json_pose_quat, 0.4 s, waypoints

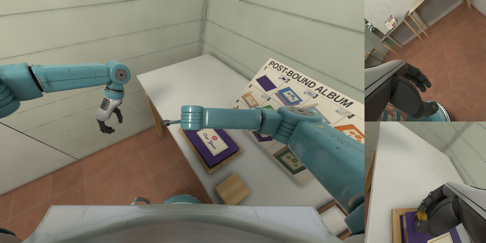R 461 -35 884, 0 0 -100, 98 -21 1, 17, tips 15 31 124, 24 62 125, 6 63 125. L 431 288 927, 0 0 -100, 86 -52 0, 33, tips 15 -23 124, 24 -70 125, 7 -71 126. Base. Head 0 54. Camera 138 1 1360, 58 0 -81, 0 -100 0
{"right": {"position": [0.461, -0.035, 0.884], "rotation": [0.003, 0.778, 0.628, 0.001], "gripper": 0.017, "thumb": [0.015, 0.031, 0.124], "index": [0.024, 0.062, 0.125], "middle": [0.006, 0.063, 0.125]}, "left": {"position": [0.431, 0.288, 0.927], "rotation": [0.001, 0.871, 0.492, -0.002], "gripper": 0.033, "thumb": [0.015, -0.023, 0.124], "index": [0.024, -0.070, 0.125], "middle": [0.007, -0.071, 0.126]}, "base": [0.000, 0.000, 0.000], "head": [0.001, 0.948]}

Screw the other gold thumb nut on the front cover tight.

{"right": {"position": [0.461, -0.035, 0.883], "rotation": [0.005, 0.663, 0.749, -0.001], "gripper": 0.019, "thumb": [0.015, 0.029, 0.124], "index": [0.024, 0.063, 0.125], "middle": [0.006, 0.064, 0.125]}, "left": {"position": [0.431, 0.288, 0.928], "rotation": [0.000, 0.869, 0.494, 0.000], "gripper": 0.034}}
